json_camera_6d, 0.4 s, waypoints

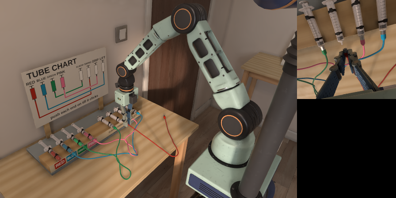R -104 110 1136, -4 85 53, 64 -39 67, 10. Base. Camera 781, 4 -84 -53
{"arm": {"position": [-0.104, 0.110, 1.136], "rotation": [-0.770, -0.363, 0.526, 0.638, -0.389, 0.665], "gripper": 0.010}, "base": [0.000, 0.000, 0.000]}

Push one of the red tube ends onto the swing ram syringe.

{"arm": {"position": [-0.107, 0.110, 1.136], "rotation": [-0.770, -0.363, 0.526, 0.638, -0.389, 0.665], "gripper": 0.000}, "base": [0.000, 0.000, 0.000]}
